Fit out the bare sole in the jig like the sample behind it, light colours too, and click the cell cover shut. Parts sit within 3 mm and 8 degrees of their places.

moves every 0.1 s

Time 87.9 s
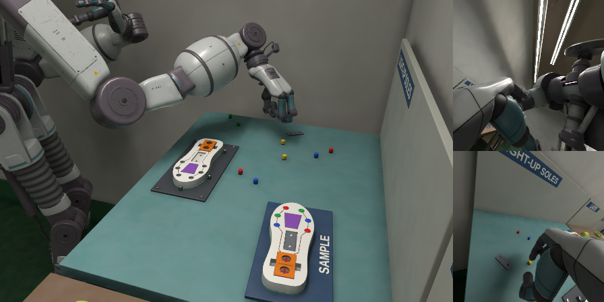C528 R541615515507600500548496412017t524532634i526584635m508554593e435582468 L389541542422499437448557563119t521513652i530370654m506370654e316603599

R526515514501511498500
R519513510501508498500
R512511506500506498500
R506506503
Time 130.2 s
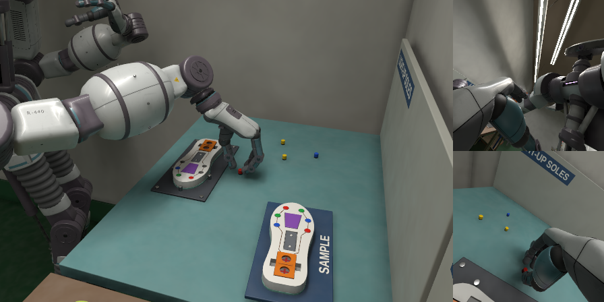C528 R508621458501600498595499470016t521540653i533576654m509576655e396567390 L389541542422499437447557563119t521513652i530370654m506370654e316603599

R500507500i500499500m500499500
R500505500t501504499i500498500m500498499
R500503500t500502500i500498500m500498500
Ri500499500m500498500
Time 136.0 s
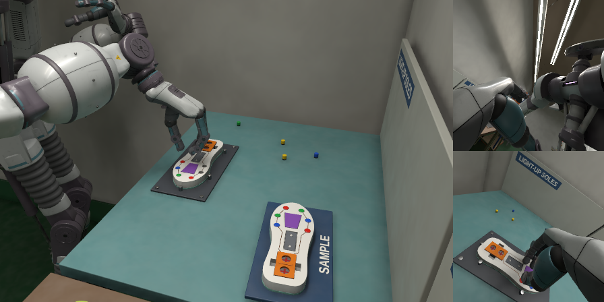C528 R477609463501600498596498473016t521540653i534576655m509576655e381558378 L389541542422499437448557563119t521513652i530370654m506370654e316603599

R547495510500497500500e532513518
R552497510500496500500
R553499511500495500500
R554499511500495499500
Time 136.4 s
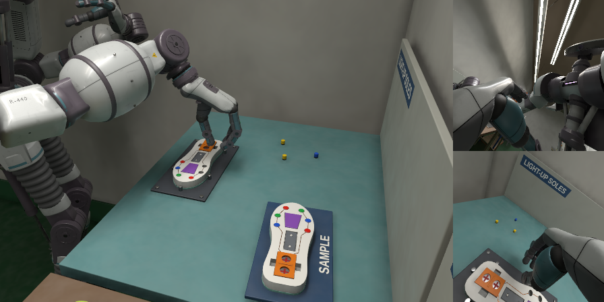C528 R497608467500600498598499478016t521540653i534576655m509576655e395564386 L389541542422499437448557563119t521513652i530370654m506370654e316603599

R554500511500496499500
R554501511500496499500
R554500511500496499500e534503525
R554500511501496499500e534501524
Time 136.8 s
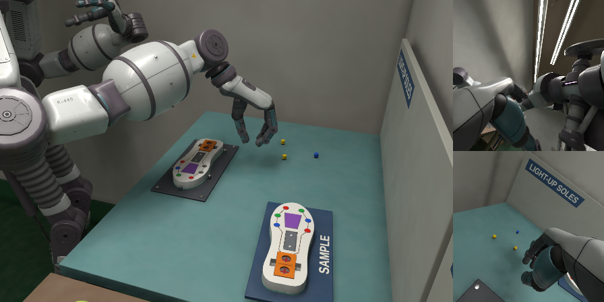C528 R520608471500600498599499484016t521540653i534576655m509576655e410567397 L389541542422499437448557563119t521513652i530370654m506370654e316603599

R554500510501496499500
R553504511500496499500
R553504511500496499500
R551510510500496499500
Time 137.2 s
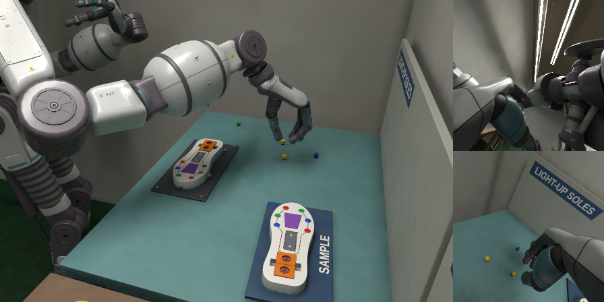C528 R542608476500600498599500490016t521540653i534576655m509576655e424568409 L389541542422499437448557563119t521513652i530370654m506370654e316603599

R545515508500496499500
R537517507500496498500
R528515505
R518514503500499499500
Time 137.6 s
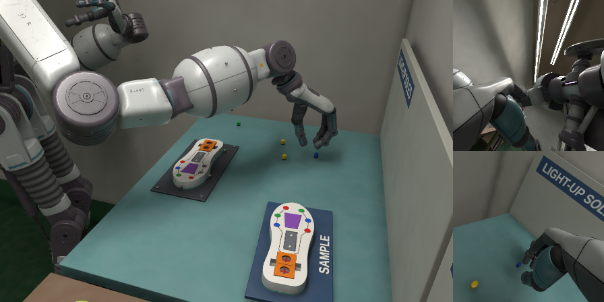C528 R558614479501600498600499495016t521540653i534576655m509576655e433567419 L389541542422499437448557563119t521513652i530370654m506370654e316603599

R511509502500499499500
hold
hold
R499501500
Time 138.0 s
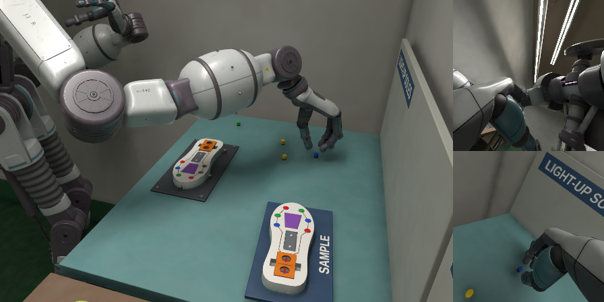C528 R561616479501600498600499496016t521540653i534576655m509576655e435567421 L389541542422499437448557563119t521513652i530370654m506370654e316603599

hold
hold
R501503502
R503505504e503498503
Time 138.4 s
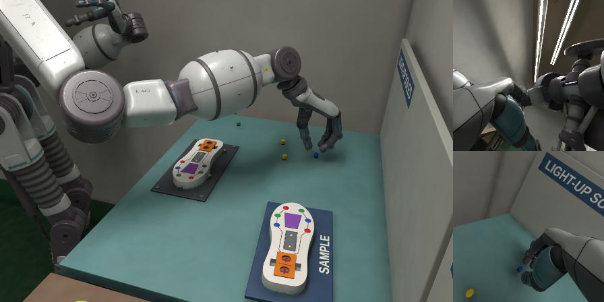C528 R561617479502600498600498496016t521540653i534576655m509576655e435568422 L389541542422499437448557563119t521513652i530370654m506370654e316603599

R504508506
R504509505
R502512504
R501510501t500502500i500499500m500498500
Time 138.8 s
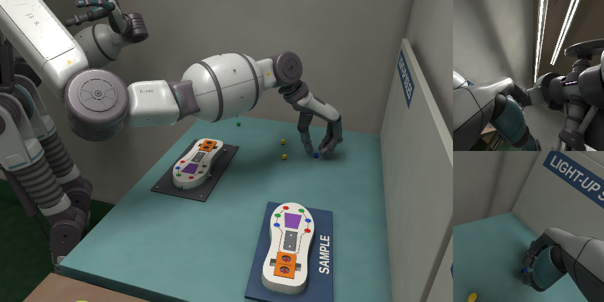C528 R562621481501600498600499496016t521540653i534576655m509576655e436568424 L389541542422499437447557563119t521513652i530370654m506370654e316603599

R500507500m500499500
R499505500t500505499i500498500m500497499
R500504500t500502500i500498500m500498500
R500501500t500503499m500498499
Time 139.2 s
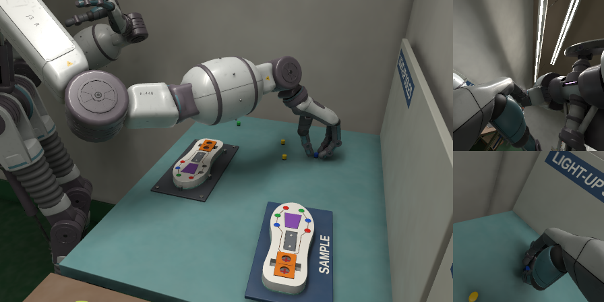C528 R562623481501600498600498496011t522543653i534575655m509574654e435569425 L389541542422499437448557563119t521513652i530370654m506370654e316603599

Rt500499500m500499500
Rt500501500i500499500
Rt500503500i500498500m500499500
Rt500501500i500497500m500498500
Rt500503500i500495500m500496500
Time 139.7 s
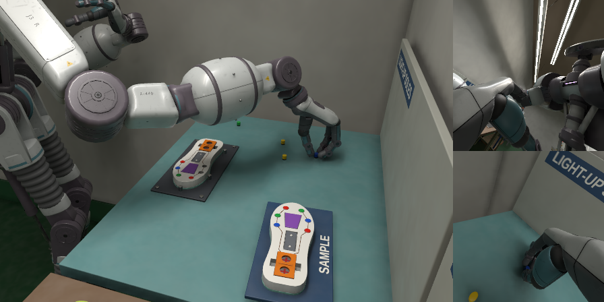C528 R562623481502600498600498496006t522545653i534572655m509572654e435569425 L389541542422499437448557563119t521513652i530370654m506370654e316603599

Rt500503500i500495500m500496500
Ri500495500m500496500
Rt500498500i500499500m500495500
Rt500501500i499498500m500499500
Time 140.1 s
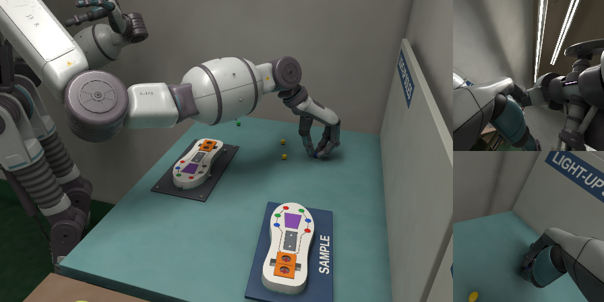C528 R562623481502600498600498496002t522546653i534568655m509568655e435569425 L389541542422499437448557563119t521513652i530370654m506370654e316603599

Rt500505499i499498499m500499499
Rm500501499
Ri500497499m500499500
Rm499498499
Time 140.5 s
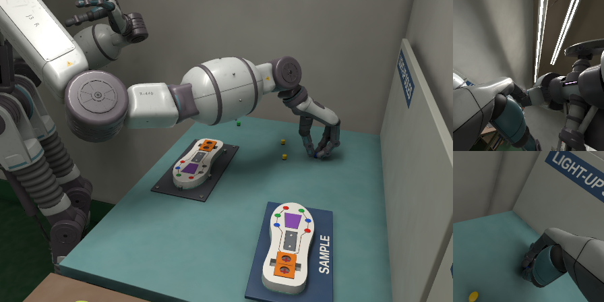C528 R562623481502600498600498496001t521547653i534568655m509569654e435569425 L389541542422499437447557563119t521513652i530370654m506370654e316603599

hold
hold
R500493500500501500500
R499484500500502500500
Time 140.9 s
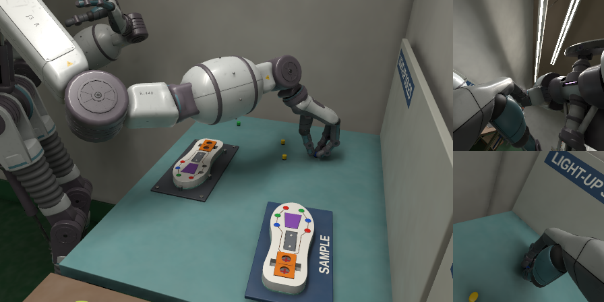C528 R562621481502600499600498495000t521547653i534567655m509568654e435569425 L389541542422499437447557563119t521513652i530370654m506370654e316603599

R495473498500505500500
R488469496500508500500
R477472492500510500500
R465479488500511501500t501504499i499497499e483502480
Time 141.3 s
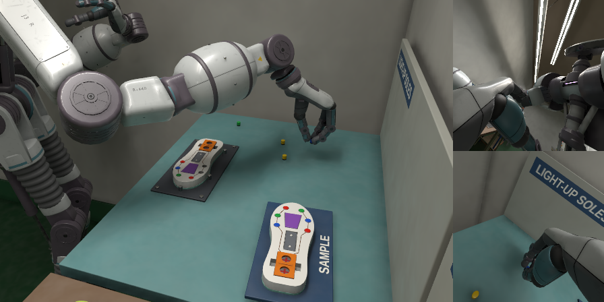C528 R555610479502600498599498483000t521547653i534567655m509568654e434568421 L389541542422499437447557563119t521513652i530370654m506370654e316603599

R454489485500513501500t501505499e475506476
R449494483500514500500e470508475
R445501483500514501500
R445500482500515501500
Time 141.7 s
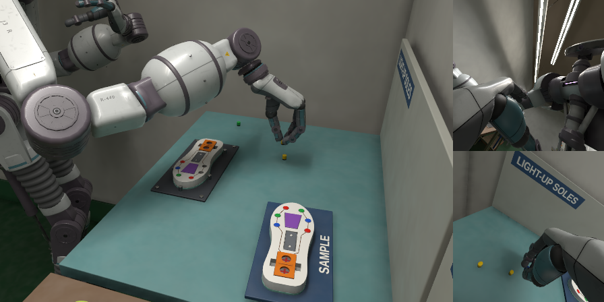C528 R534607473502600499593497464000t521547653i534567655m508568654e421571411 L389541542422499437447557563119t521513652i530370654m506370654e316603599

R445501482499515501500
R444502482499515502500e468506481
R444502482500515502500e469504481
R445501481500515501500e468504483
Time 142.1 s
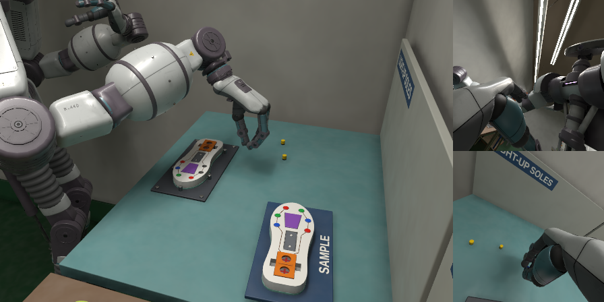C528 R512607465502600499584498445000t521547653i534567655m508568654e407574403 L389541542422499437447557563119t521513652i530370654m506370654e316603599

R446505482499514501500e467505486
R448508483499514501500e467504488
R455512486499513502500
R463514489500511502500
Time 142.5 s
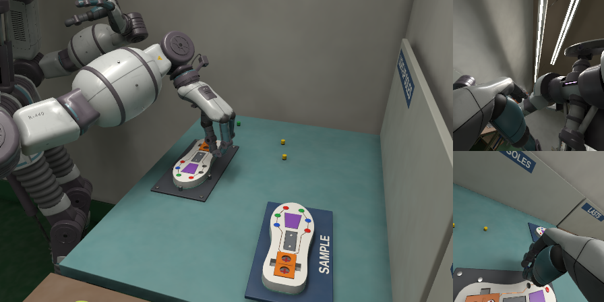C528 R492611459502600498572497431000t521547653i534567655m508568654e393576397 L389541542422499437448557563119t521513652i530370654m506370654e316603599

R474514492499507502500
R483512494499505501500
R492507497t501504499
Rt501503499m501499500
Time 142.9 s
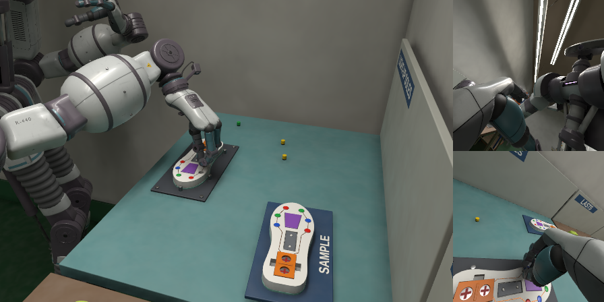C528 R486614457501600497568497426000t521547653i534567655m509568654e386577397 L389541542422499437447557563119t521513652i530370654m506370654e316603599

hold
hold
R499502501
R499503500
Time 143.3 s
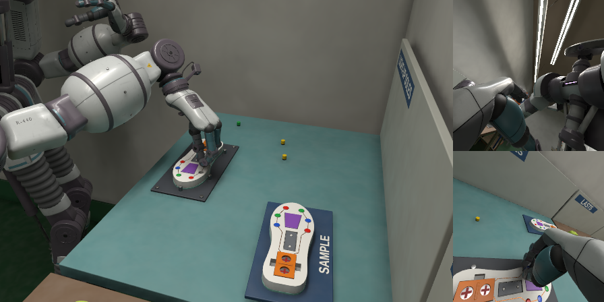C528 R485615457501600497568498426000t521547653i534567655m510568654e387577397 L389541542422499437448557563119t521513652i530370654m506370654e316603599

R499503500
R500503500
R500503500
R500503500
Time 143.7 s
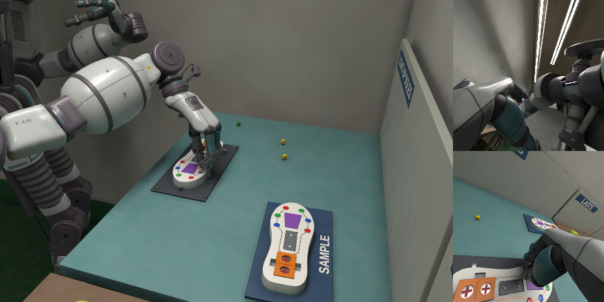C528 R485616457501600497568498427000t521547653i534567655m510568654e386578397 L389541542422499437447557563119t521513652i530370654m506370654e316603599

hold
R500501500
Rt501504499
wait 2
Rt500502500i500499500m500499500
Rt499500500i500499500m500499500
Rt500499500i500501500m500501500
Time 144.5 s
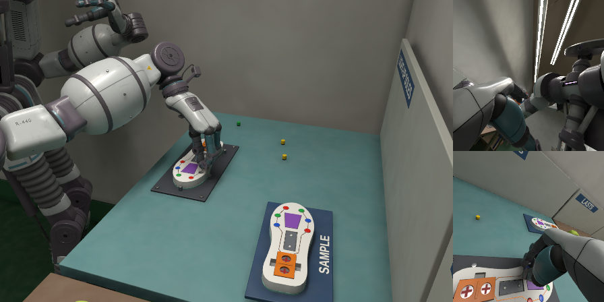C528 R485616457501600497568498426001t521547654i534568655m510568655e386578397 L389541542422499437448557563119t521513652i530370654m506370654e316603599

hold
Rt500498500i500502500m500502500
Rm500502500
Rt500494500i500506500m500506500
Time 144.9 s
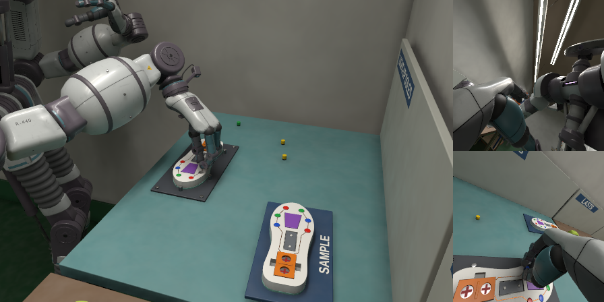C528 R485616457501600497568498426004t521545653i534570655m509570655e386578397 L389541542422499437447557563119t521513652i530370654m506370654e316603599

Rt500491500i500509499m500509500
Rt500491500i499507500m500506500
Rt500493500i499503500m500502500
Rt501500500
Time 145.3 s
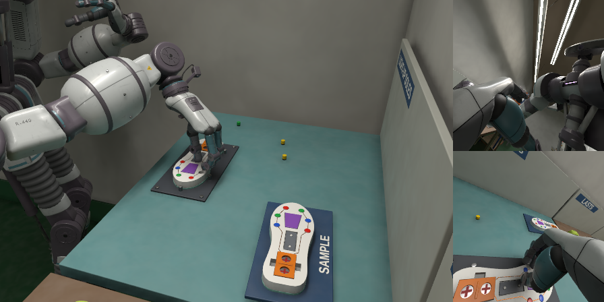C528 R485616457501600497568498426021t521536653i534577655m510577655e386578397 L389541542422499437447557563119t521513652i530370654m506370654e316603599

Rt500503500i500499500
R500496500
R500490501500499500500
R502484505500497500500e508495497
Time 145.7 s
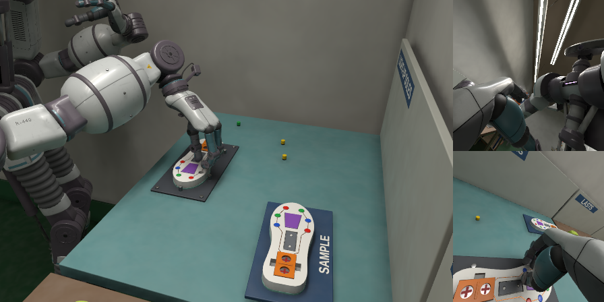C528 R485615457501600497568498427017t521539653i534577655m509577655e386578397 L389541542422499437448557563119t521513652i530370654m506370654e316603599

R504482513500494500500e514496501
R508483524500492500500e519501508
R510489536500489501500e522506516
R513493544500487500500e525507522
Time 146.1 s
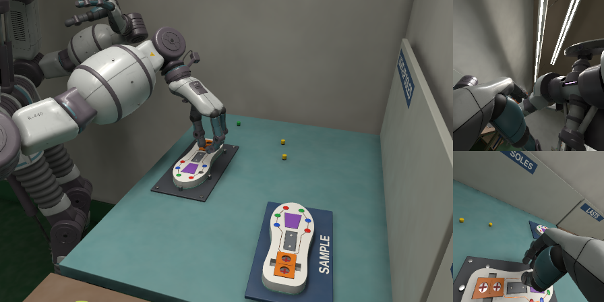C528 R488608466501600497576498435017t521539653i534577655m509576655e394578400 L389541542422499437448557563119t521513652i530370654m506370654e316603599

R515497549500486500500e525508525
R516500550501486500500e525508526
R516500551501485500500
R515500551501485500500
